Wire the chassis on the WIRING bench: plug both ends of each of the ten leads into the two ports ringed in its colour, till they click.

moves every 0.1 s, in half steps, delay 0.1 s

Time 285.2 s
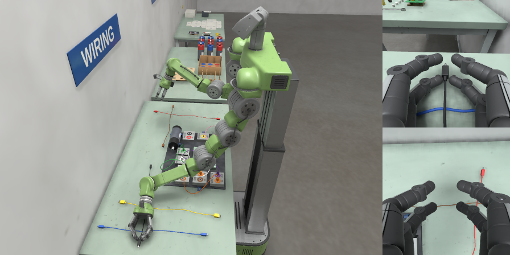C536 R449722645459591504509500600030t518477647i518523646m482523647r482477647e541692612 L443771416491531405400500509010t518514645i518488644m482489645r482511644e518722491

Lt500502502i500497502m500495502r500505502
Lt500507503m500491503r500509503
Lm500490503r500511504
L502500500t500503501m500491503r500509503
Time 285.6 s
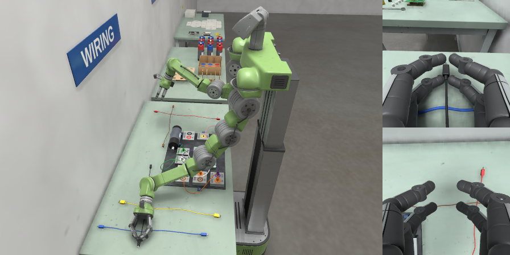C536 R450722645459591504509500600030t518477647i518523646m482523647r482477647e541692612 L443772416491531405400500509008t518513646i518489645m482489645r482512645e518722491

Lt500498501i500502501m500499502r500501502
Lt500496500i500505500m500504500r500495500
Lt500495500m500507499r500494499
Lt500494500i500506500m500508499r500493499
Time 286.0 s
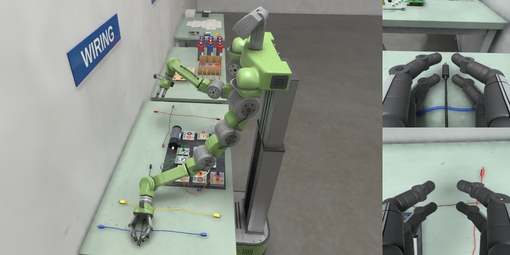C536 R450722645459591503509500600030t518477647i518523646m482523647r482477647e541692612 L443771416491531405400500509011t518514647i518487647m482484648r482516648e518722491

Lt500495500i500505500r500493499
Lt500495500i500505500m500506500
Lt500496500i500504500m500506500r500494500
Lt500496498i500506497m500507497r500493497
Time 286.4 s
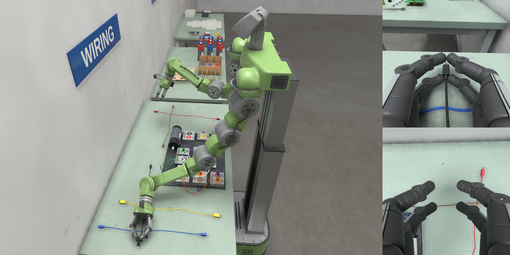C536 R450722645459591504509500600030t518477647i518523646m482523647r482477647e541692612 L443771416491531405400500509000t518507647i518493647m482490647r482510647e518722491

Lt500492497i500512495m500512495r500488495
Lt500491496i500513494m500514494r500487494
Lt500490496i500514494m500515493r500486494
L502500498t500490495i500515493m500516492r500485493
L502492498t500489495i500516492m500517492r500483492
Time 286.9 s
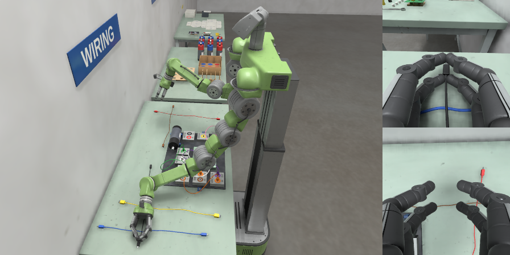C536 R450722645459591504509500600030t518477647i518523646m482523647r482477647e541692612 L443771416491531405400500509000t518505647i518494647m482492647r482508647e518722491

L504482501t500489494i500518491m500518491r500482491
L502468500t500488494i500519491m500519491r500481491
L499458504t500487493i500520489m500521489r500480490
L494458523506496501500t500486493i500521489m500522489r500479489
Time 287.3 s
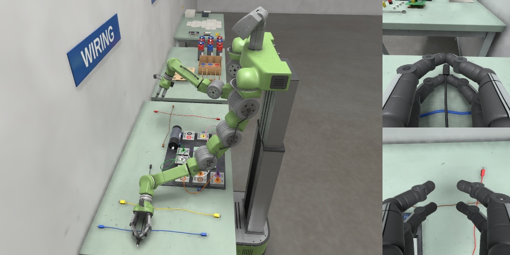C536 R449722645459591504509500600030t518477647i518523646m482523647r482477647e541692612 L443767416491531405400500509000t518505646i518494647m482492647r482508647e520723492

L487462548514490501500t500485492i500522488m500523488r500478488
L482458576522482500500i500523487m500524487r500476488
L484454599531476500500t500484491i500525486m500525486r500475487
L491454612535474500500t500483491i500526485m500526485r500474486
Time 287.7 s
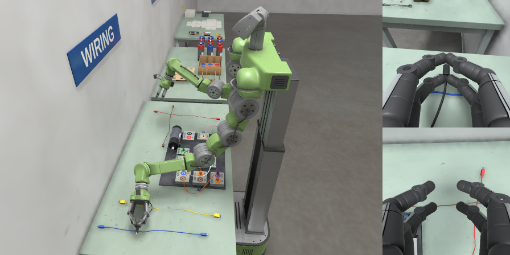C536 R450722645459591504509500600030t518477647i518523646m482523647r482477647e541692612 L441759428499543409400499500000t518505646i518494647m482492647r482508647e518721495

L503458614534474502500t500482490i500527484m500528484r500473485
L516460613534474504500t500481489i500528483m500529483r500472484
L522466610532474504500i500529482m500530482r500471483
L527472605532476504500t500480488i500530481m500531481r500470482
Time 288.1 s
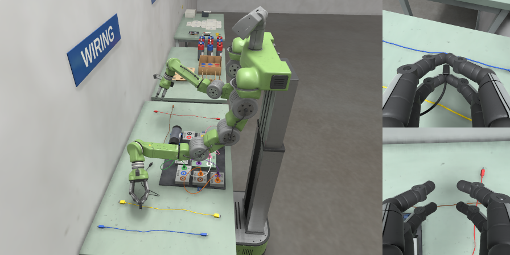C536 R449722645459591504509500600030t518477647i518523646m482523647r482477647e541692612 L442752450511561422401499485000t518504646i518495647m482492647r482508647e512715500

L532474600530476505500t500479488i500531480m500532480r500469481
L536478594529476507500t500478487i500532479m500533479r500468480
L538480590527476507500i500533478m500534478r500467479
L543482589527478509500t500477486i500534477m500535477r500466478
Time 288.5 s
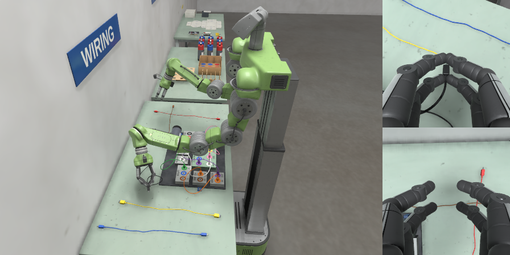C536 R449722645459591504509500600030t518477647i518523646m482523647r482477647e541692612 L449747475520579441406499467000t518504646i518495647m482492647r482508647e512711505

L546484590527478509500t500476485i500535476m500536476r500465477
L555484598526476511500i500536475m500537475r500464476
L561484601528474513500t500475484i500537474m500538474r500463475
L566488604530474514500t500474483i500537473m500539473r500462474
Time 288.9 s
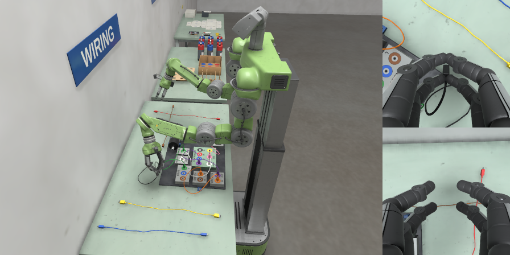C536 R450722645459591503509500600030t518477647i518523646m482523647r482477647e541692612 L459743496520590460412499453000t518504646i518495646m482492647r482508647e521698507

L570490604530472516500i500538472m500539472r500461473
L575490603527472517500t500473482i500539471m500540471r500461472
L579492602527474517500t500472481i500540469m500541469r500460470
L582496596525476517500t500471480i500541468m500542468r500459469
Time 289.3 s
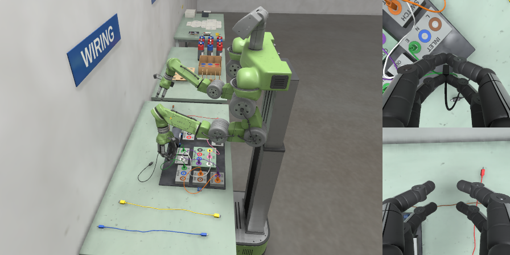C536 R450722645459591503509500600030t518477647i518523646m482523647r482477647e541692612 L474741519512598482422498437000t518504646i518495646m482492647r482508647e536693507

L583498593525476519500i500542467m500543467r500458468
L589498592525474521500t500470479i500542466m500544466r500457467
L594500588523474520500i500543465m500544465r500457466
L599504583520476522500t500469477i500544463m500545463r500456464
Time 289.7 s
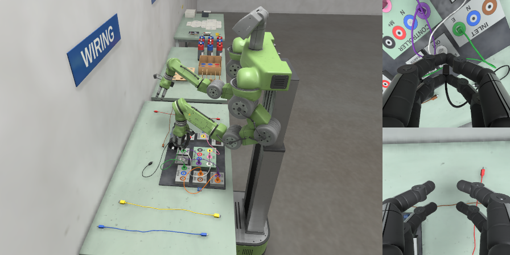C536 R450722645459591503509500600030t518477647i518523646m482523647r482477647e541692612 L491740539498600500434499425000t518504646i518495646m482492647r482508647e554700504

L603506580520476522500t500468477i500544462m500546462r500455463
L607508573520476522500t500468476i500545461m500546461r500454462
L603510560518478522500t500467476i500546460m500547460r500454461
L578508539513484517500t500467475i500547459m500548459r500453460
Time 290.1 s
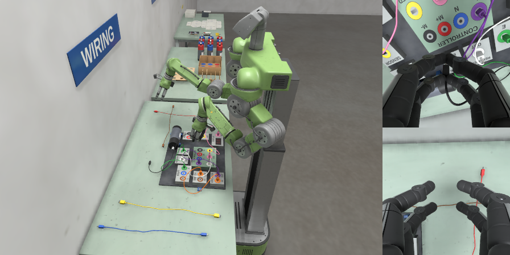C536 R450722645459591503509500600030t518477647i518523646m482523647r482477647e541692612 L512741556479597511448499415000t518504646i518495646m482492647r482507646e568704491

L549506521508490510500t500466474i500547457m500548457r500453458
L523504510t500466473i500548456m500549456r500452457
Lt500465473i500548455m500549455r500451456
Lt500465472i500549454m500550454r500451455
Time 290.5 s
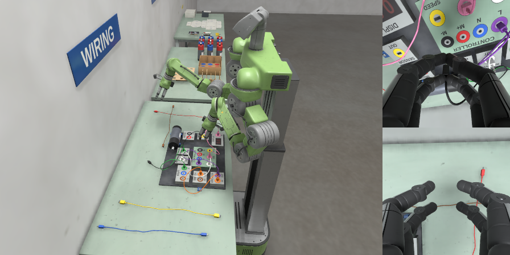C536 R450722645459591504509500600030t518477647i518523646m482523647r482477647e541692612 L520742560472595515453500412000t518503645i518495646m482492647r482507646e567705483

Lt500464471i500549452m500551452r500450453
Li500550451m500551451r500450452
Lt500463470i500550450m500551450r500449451
L501520496
L499558492500500498500
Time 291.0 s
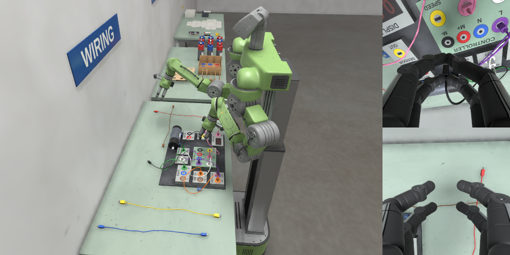C536 R450722645459591503509500600030t518477647i518523646m482523647r482477647e541692612 L521743560473595515453500412000t518503645i518495646m482492647r482507646e567705483

L499576492
L501564496
L502544498
L502528498
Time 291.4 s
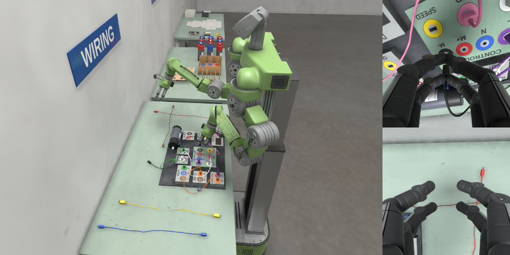C536 R450722645459591503509500600030t518477647i518523646m482523647r482477647e541692612 L520756559474595515453501412000t518503645i518495646m482492647r482507646e569708481

L502520498
L502514498
L502510498
L502510498
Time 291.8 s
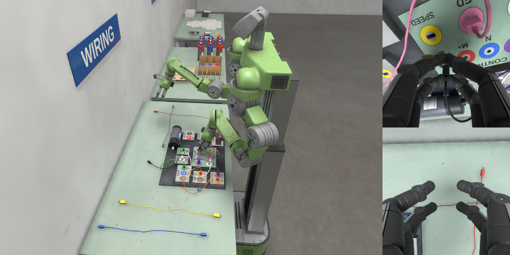C536 R450722645459591503509500600030t518477647i518523646m482523647r482477647e541692612 L520761559473595515453501412000t518503645i518495646m482492647r482507646e569710480

L502512498
hold
Le499550504
L500510498
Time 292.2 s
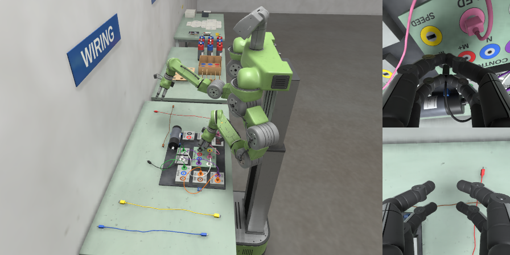C536 R450722645459591504509500600030t518477647i518523646m482523647r482477647e541692612 L520761559473595516453501411000t518503645i518495646m482492647r482507646e569710480

hold
L500514498
L500520498
Re500498500 L500524498e500516502
Re500496500 Le499518504
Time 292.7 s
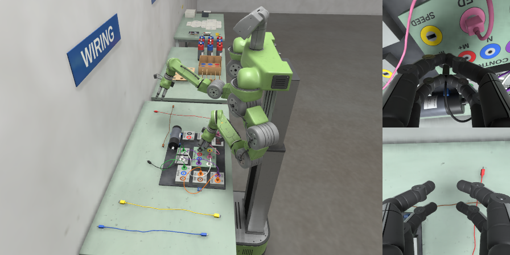C536 R450722645459591504509500600030t518477647i518523646m482523647r482477647e541692612 L520761559472595516453501412000t518503645i518495646m482492647r482507646e569710480

hold
L500510498
L500508498
hold
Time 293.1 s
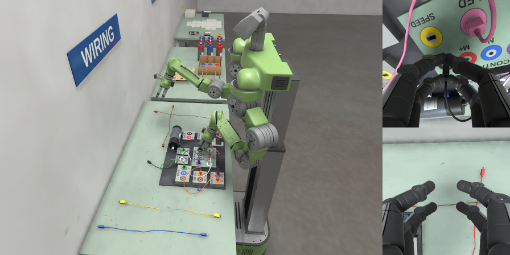C536 R450722645459591504509500600030t518477647i518523646m482523647r482477647e541692612 L520762559472595516453501412000t518503645i518495646m482492647r482507646e569712480

hold
L498514498
L498520498
L499526496
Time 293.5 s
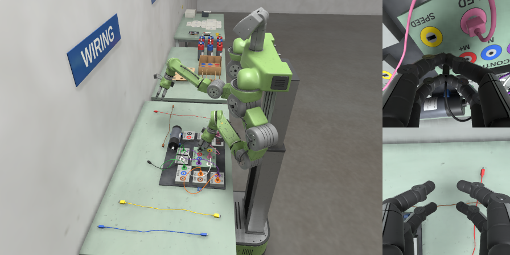C536 R450722645459591504509500600030t518477647i518523646m482523647r482477647e541692612 L520762559473595516453501412000t518503645i518495646m482492647r482507646e569712480

L499530496
L499524496
L499522496
L498514498
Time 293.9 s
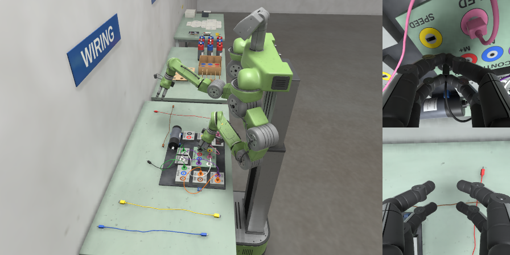C536 R450722644459591504509500600030t518477647i518523646m482523647r482477647e541691612 L520763559472595517453502412000t518503645i518495646m482492647r482508646e570712480

L500506498
hold
L500506498
hold
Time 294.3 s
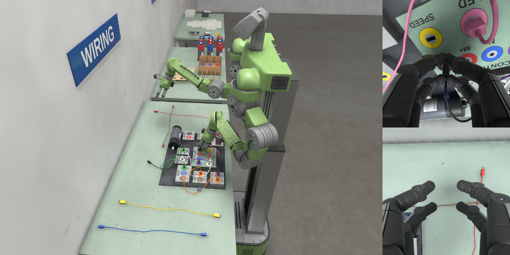C536 R450722645459591503509500600030t518477647i518523646m482523647r482477647e541692612 L520763559473595516453501412000t518503645i518495646m482492647r482508646e569712480

hold
L502502498t500464470i500550451m500551451r500450452
L502500498500500500500t500473480i500541466m500542466r500458467
Re500498500 L502498498t500493494i500516489m500518489r500483489e500510498
